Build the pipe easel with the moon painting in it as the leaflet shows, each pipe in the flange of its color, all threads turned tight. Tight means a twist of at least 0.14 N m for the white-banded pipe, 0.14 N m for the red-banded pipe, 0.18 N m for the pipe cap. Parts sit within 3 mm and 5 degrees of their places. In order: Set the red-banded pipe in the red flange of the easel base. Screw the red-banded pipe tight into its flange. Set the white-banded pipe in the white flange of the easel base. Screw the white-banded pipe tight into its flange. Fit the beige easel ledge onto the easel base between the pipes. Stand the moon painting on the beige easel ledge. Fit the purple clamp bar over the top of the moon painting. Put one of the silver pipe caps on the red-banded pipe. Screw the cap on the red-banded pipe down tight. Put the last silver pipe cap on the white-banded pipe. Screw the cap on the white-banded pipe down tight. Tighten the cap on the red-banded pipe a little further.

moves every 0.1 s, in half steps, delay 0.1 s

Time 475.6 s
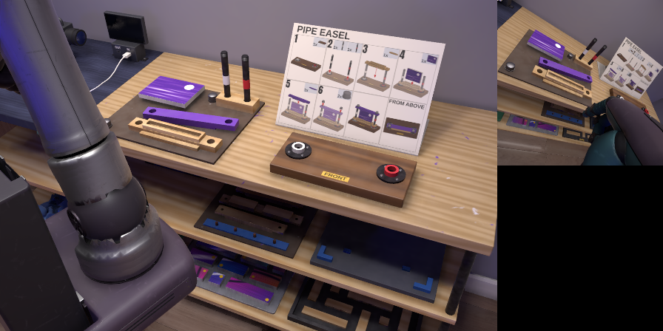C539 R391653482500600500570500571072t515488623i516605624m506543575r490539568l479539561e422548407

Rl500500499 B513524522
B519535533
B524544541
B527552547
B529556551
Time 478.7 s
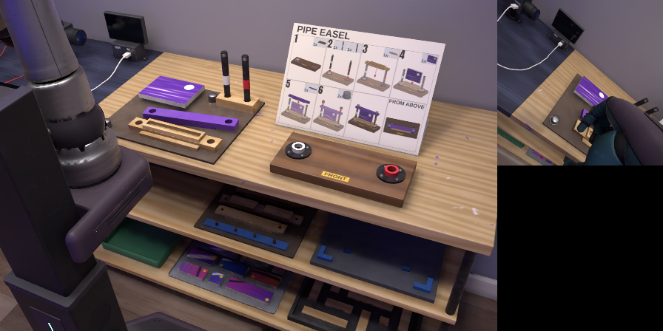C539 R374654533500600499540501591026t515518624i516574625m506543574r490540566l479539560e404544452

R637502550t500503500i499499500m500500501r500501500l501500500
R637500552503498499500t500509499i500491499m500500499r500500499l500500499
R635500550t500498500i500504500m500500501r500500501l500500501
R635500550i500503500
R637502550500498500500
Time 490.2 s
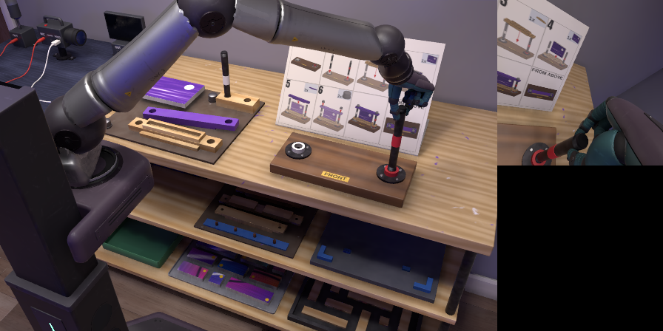C539 R583660487500600500581500558007t515532624i516563625m506545563r490543556l478542551e481578447

R496496499
R496494499
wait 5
R498496499
hold
hold
hold
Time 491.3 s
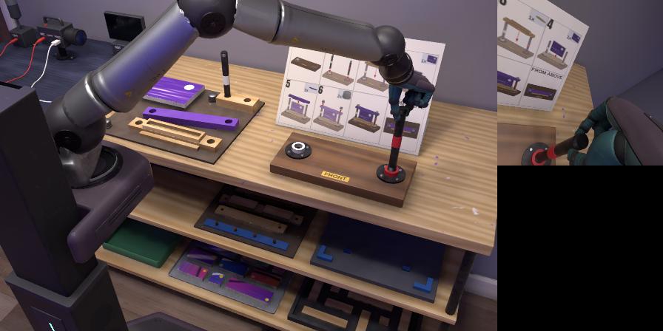C539 R583660487500600500581500558007t515532624i516563625m506545563r490543556l478542551e482578447

Rt501507498i501493498m500500501r500500501l500500501
Rt500496500i500504500m500500502r500499502l500499502
Rt498496500i501505500m500500503
Rt494497500i506503500m500500503r500499502l501499502
Rt489502500i511499500r500500502
Rt487506500i513494500m500500502l501500502
Rt491508500i508493500
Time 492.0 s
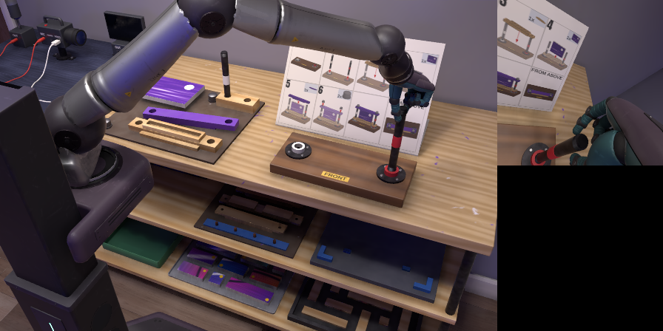C539 R583660487500600500581500558011t507529624i524566625m506545566r490542559l478540554e482578447

Rt499509500i501491499m500500502r500500501
Rt508512499i495487497l500500501
Rt512514497i493485495r500500501
Rt513509498i494489496
Ri494490496
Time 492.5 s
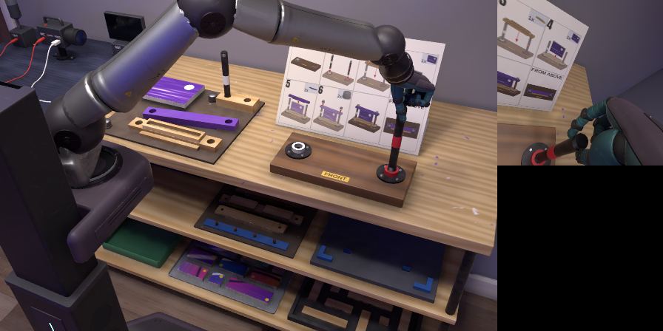C539 R583660487500600500581500558000t504538624i528557625m506545568r490542560l478540555e482578447

Rt513509498
Rt512511496i494489495m500500501
Rt513512496
Rt513513495i495488495r500500501
Ri495487494
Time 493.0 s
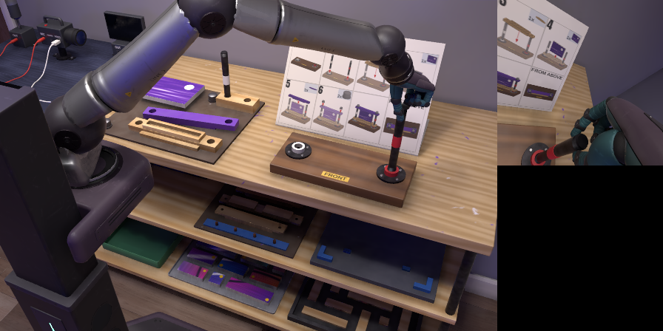C539 R583660487500600500581500558004t508534624i522561625m506545569r490542561l478540555e482578447

Rt511515494l501500501
Rt509516494i498485495
Rt503499499i498501500
Rt502496499i499504500
Rt501496500i499505500
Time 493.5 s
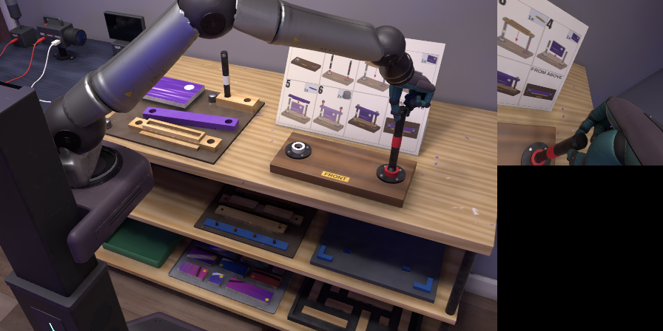C539 R583660486500600500581500558008t516531624i515563625m506545569r490542562l479540556e482578446

Rt497497500i504503500
Rt490501500i509500500
Rt486505500i514495500
Rt487507500i512493500
Rt495508500i505492499
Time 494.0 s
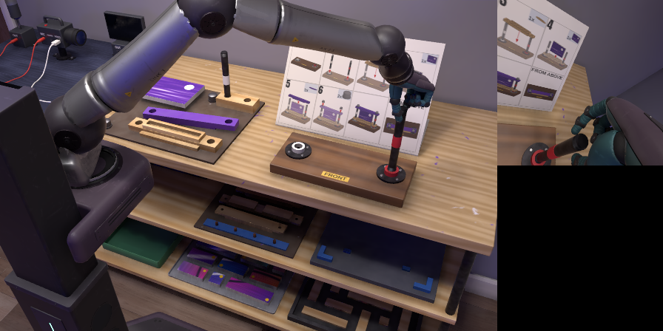C539 R583660487500600500581500558009t505531624i527564625m506545569r490542562l479540556e482578447

Rt505512499i497489498
Rt511514498i493486496
Rt513509499
Ri494490496
Rt512509498
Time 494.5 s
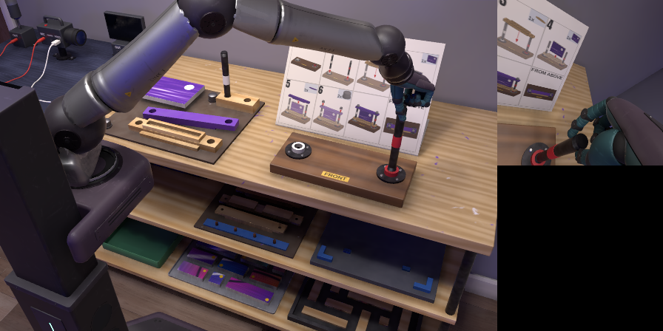C539 R583660487500600500581500558000t505537624i528557625m506545569r490542562l479540556e482578447

Rt512510497i494489495
Rt512512496i494488495
Rt512513495i494488494
Rt512514494i495487494
Rt512515494i497486494
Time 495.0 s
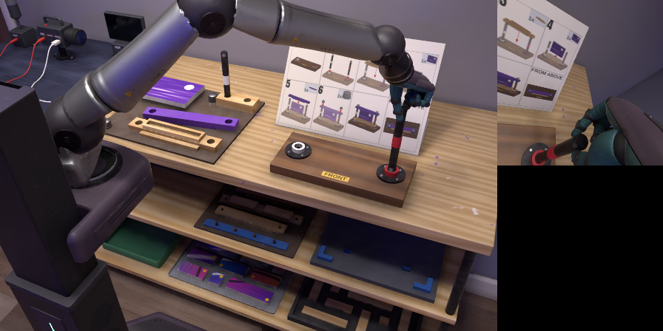C539 R583660487500600500581500558005t509533624i520561625m506545569r490542562l479540556e482578447

Rt510516494
Rt504500500i497501500
Rt502498499i498503500
Rt501496500i498505500
Rt499497500i501503500
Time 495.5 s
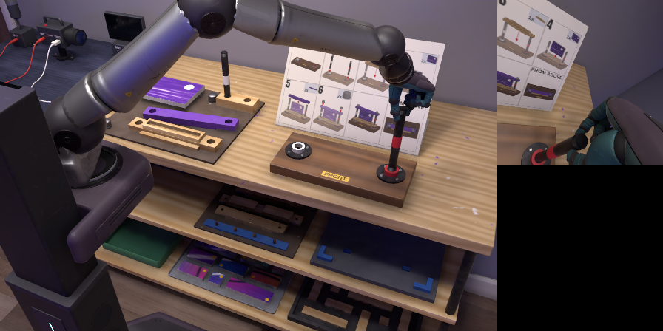C539 R583660487500600500581500558010t516530624i515565625m506545569r490542562l479540556e482578446

R498498499t493499500i507501500
Rt487503500i512497500
Rt486506500i513494500
Rt491508500i508493500
Rt501510499i500490498
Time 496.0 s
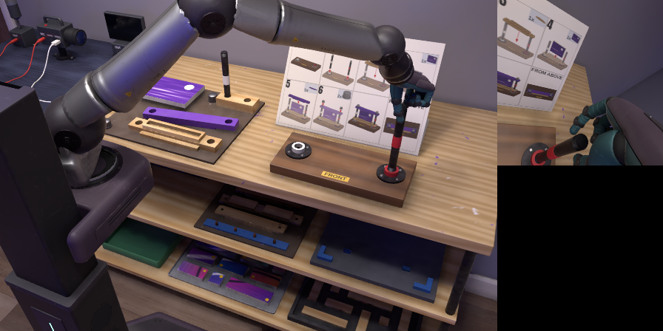C539 R583660487500600500581500558007t502532624i528563625m506545569r490542562l479540556e482578447

Rt509514498i494487496
Rt512514497i493486495
Rt513509499i495490497
Rt513509498i495490496
Rt513509497
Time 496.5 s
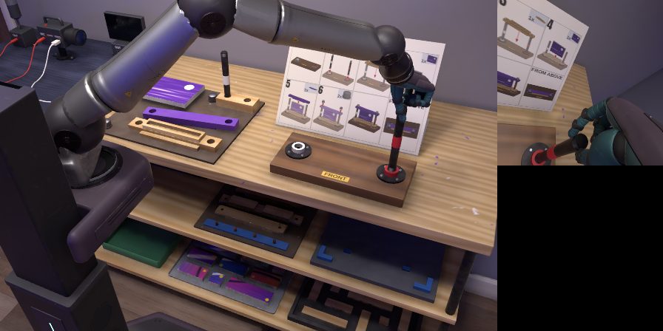C539 R583660487500600500581500558000t505537624i527558625m506545569r490542562l479540556e482578447

Rt512511496i494488495
Rt512512495i494488494
Rt512513495
Rt512515494i496487494
Ri497486495
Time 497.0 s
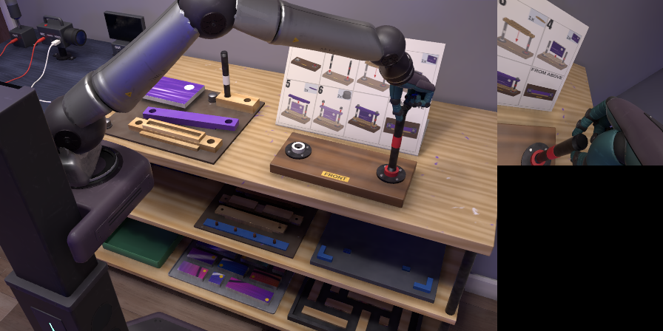C539 R583660487500600500581500558006t511532624i520561625m506545569r490542562l479540556e482578447

hold
Rt503499499i498502500
Rt501496499i499505500
Rt500496500i500505500
Rt495498500i504503500
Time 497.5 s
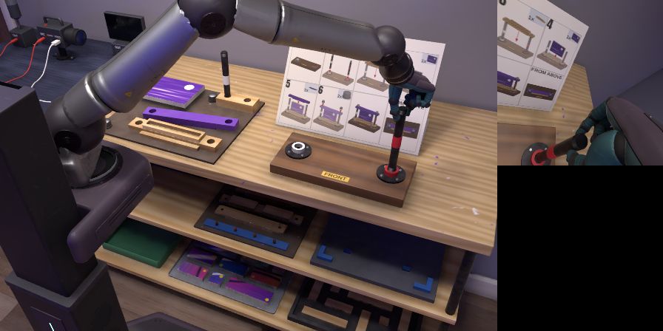C539 R583660487500600500581500558011t516529623i515565625m506545569r490542562l479540556e482578447

Rt489501500i510499500
Rt486506500i514495500
Rt489508500i511493500
Rt497509500i503491499
Rt506512499i496488498
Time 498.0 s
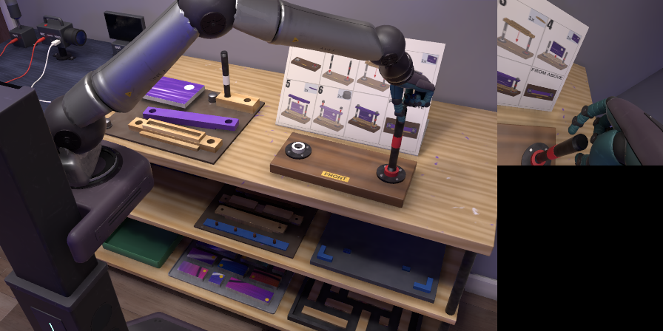C539 R583660487500600500581500558005t501534624i530562625m506545569r490542562l479540556e482578447

Rt511514498i493485496
Rt513509499i494489497
hold
Rt512509497i494490495
R496500499t512511496
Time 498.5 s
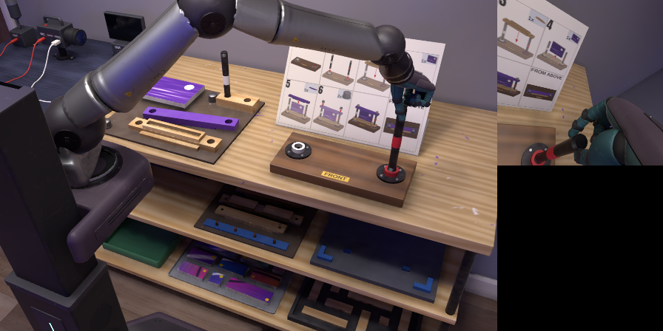C539 R583660487500600500581500558001t506536625i526558626m506545569r490542562l479540556e482578447

Rt512512495i494488494
Rt512513495
Rt512514495i495487495
hold
Rt509516494
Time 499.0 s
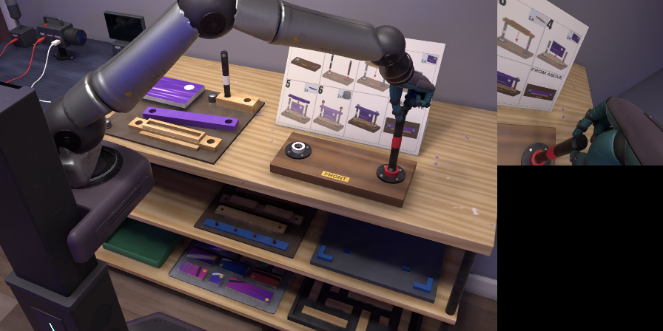C539 R583660487500600500581500558006t512532624i519562625m506545569r490542562l479540556e482578447

Rt504500499i498501500
Rt503497500i498504500
Rt502496500i499505500
Rt498497500i502503500
Rt491500500i508501500
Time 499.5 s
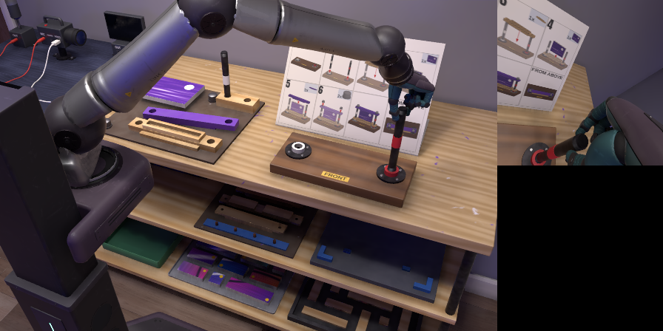C539 R583660487500600500581500558012t517529624i515566625m506545569r490542562l479540556e482578447

Rt486504500i512496500
Rt486507500i512494500
Rt493508499i506492499
Rt503511499i499490498
Rt510514498i494486496
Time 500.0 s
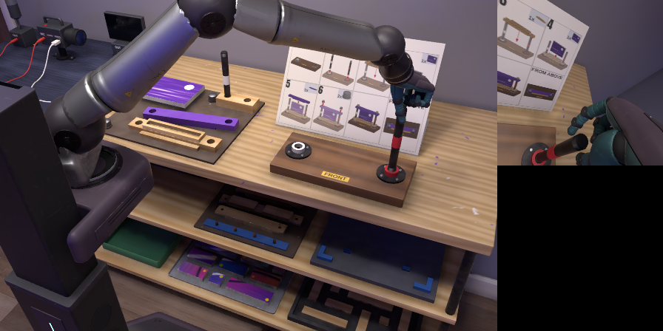C539 R583660487500600500581500558002t501535624i529560625m506545569r490542562l479540556e482578447

Rt511514497i493486495
Rt512509498i494490496
Rt513509498
Rt514509497i495489495
Rt513511496i495489495
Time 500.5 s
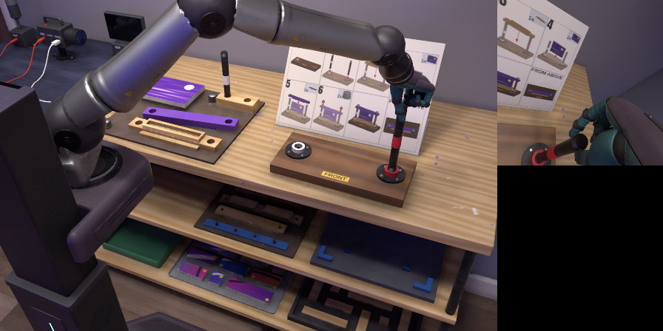C539 R583660487500600500581500558001t505536624i525559625m506545569r490542562l479540556e482578447

Rt513512495i495488494
Ri495487495
Rt512515495i496486495
Ri497485495
hold
